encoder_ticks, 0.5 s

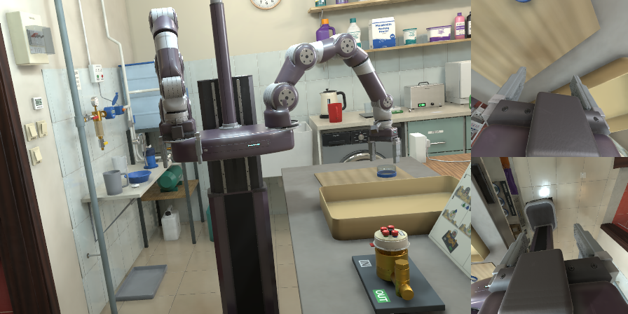R joints -6 -8 31 123 0 33 6, 310 -159 1133, 0 0 -100, 0 -100 0, 94. L joints 104 34 35 82 1 29 24, -36 587 983, 1 -1 -100, 78 62 0, 91. Torso joints 851. Base. Camera 1632 -18 1394, -98 2 -20, 4 99 -11
1976,1960,2406,3447,2049,2428,2119,94,3229,2438,2452,2977,2061,2379,2316,91,851,0,0,2048

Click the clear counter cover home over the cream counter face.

1975,1960,2406,3447,2047,2428,2122,94,3377,2683,2315,2710,2051,2532,2331,91,851,0,0,2048
